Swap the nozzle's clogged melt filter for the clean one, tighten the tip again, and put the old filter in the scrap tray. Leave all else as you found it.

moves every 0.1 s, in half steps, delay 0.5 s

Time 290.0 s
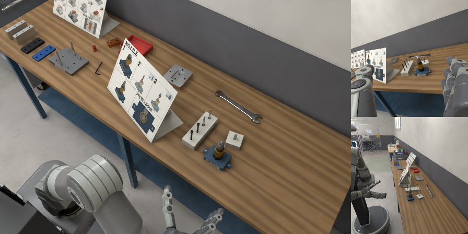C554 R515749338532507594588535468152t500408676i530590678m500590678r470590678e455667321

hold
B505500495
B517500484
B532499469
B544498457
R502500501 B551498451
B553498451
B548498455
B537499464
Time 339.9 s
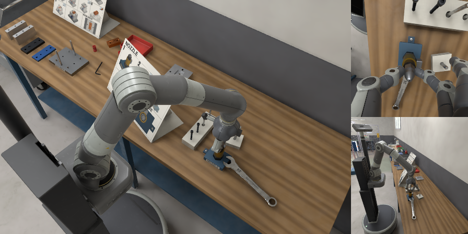C554 R550781415500600500546500589019t500478676i530595676m500520678r470595676e474658381

R500500500500398500500
R500500500500396500500
R500500500500398500500
R500500500500402500500t500508498m500488496e510508473
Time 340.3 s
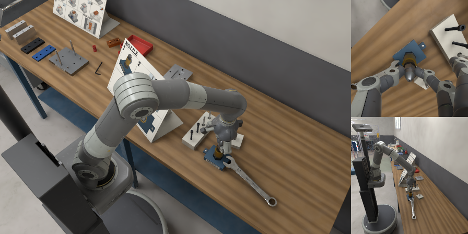C554 R550781415500600500469500595019t500478676i530595676m500520678r470595676e475659377

R500500500500418500500t500502499m500497499
R500500500500440500500t500499500m500501500
R500500500500468500500t500498500m500502500
Rt500497500m500503500
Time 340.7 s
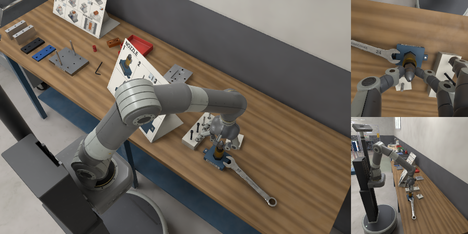C554 R550781415500600500410500544019t500478676i530595676m500520678r470595676e477660373

Rt500495500i500502499m500504500r500502499
Rt500495500i500515492m500504500r500515492
Ri500520489r500517491
R498500500500510500500i500520488r500516490
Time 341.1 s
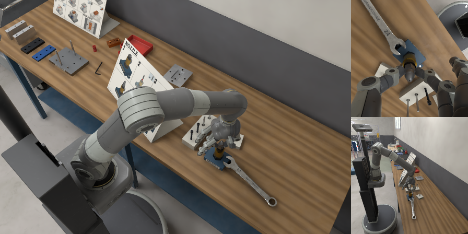C554 R550781415500600500401500483022t500477676i530595676m500522678r470595676e479662368

R498500500500532500500i500515489r500515490
R500500502500558500500i500510492r500513491
R500500502500582500500r500509493e495496515
R500500500500598500500i500505496r500504496
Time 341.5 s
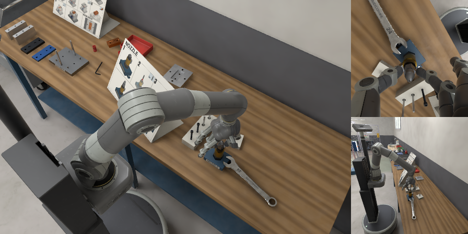C554 R550781415500600500402500479030t500473676i530599674m500526678r470599674e479662368

R500498500500602500500r500503497
R502498500500602500500r500504496
R500500500500602500500i500502498r500503497
R500500500500602500500r500503497
